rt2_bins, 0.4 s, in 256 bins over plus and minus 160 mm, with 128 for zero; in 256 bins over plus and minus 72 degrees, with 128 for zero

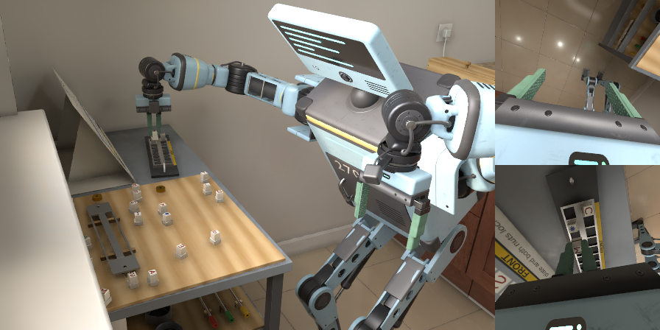R 423 -646 76, 1 1 -100, -94 35 -1, 15. L 420 323 229, 0 0 -100, 0 -100 0, 110. Base. Camera 1058 786 697, -52 -73 -43, -82 57 3

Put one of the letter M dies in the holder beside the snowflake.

0 128 126 114 128 128 128 255 128 128 128 128 128 128 0 128 128 128
